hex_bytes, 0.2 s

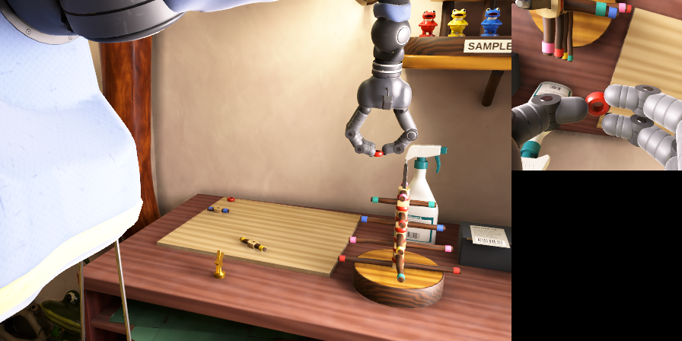R 274 244 1034, 1 98 19, -97 -3 22, 13, tips 0 -19 159, 15 16 161, -15 16 161. Base. Camera 524, 0 27 96, 100 0 0

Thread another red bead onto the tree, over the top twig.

9536F46A682B828859FFF800800800800800800800800800800800800
